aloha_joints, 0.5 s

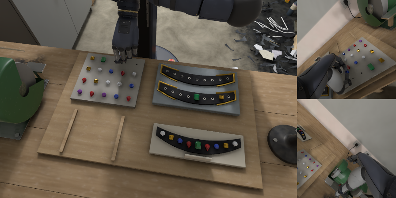R joints 121 65 -74 112 -89 100 -133, 451 -293 343, 0 0 -100, 100 0 0, 96, tips 15 -12 123, 21 106 124, 4 106 125, -13 107 122, -28 104 102. L joints 84 13 -90 124 45 -99 98, 408 -53 60, 4 -1 -100, -99 16 -4, 2, tips 18 -34 106, 18 -58 108, 7 -43 67, -10 -40 59, -21 -40 54. Torso joints 574. Camera 863 32 585, -50 0 -87, 0 100 0
[1.465, 0.219, -1.570, 2.170, 0.790, -1.736, 1.713, 0.02, 0.018, -0.034, 0.106, 0.018, -0.058, 0.108, 0.007, -0.043, 0.067, -0.010, -0.040, 0.059, -0.021, -0.040, 0.054, 2.105, 1.134, -1.293, 1.955, -1.548, 1.752, -2.324, 1.00, 0.015, -0.012, 0.123, 0.021, 0.106, 0.124, 0.004, 0.106, 0.125, -0.013, 0.107, 0.122, -0.028, 0.104, 0.102, 0.574]

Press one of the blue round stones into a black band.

[1.493, 0.650, -1.554, 2.247, 0.821, -1.486, 1.449, 0.00, 0.018, -0.036, 0.105, 0.018, -0.056, 0.107, 0.007, -0.045, 0.067, -0.010, -0.042, 0.059, -0.021, -0.040, 0.054, 2.109, 1.128, -1.292, 1.948, -1.546, 1.757, -2.326, 1.00, 0.015, -0.012, 0.123, 0.021, 0.106, 0.124, 0.004, 0.106, 0.125, -0.013, 0.107, 0.122, -0.028, 0.104, 0.102, 0.571]
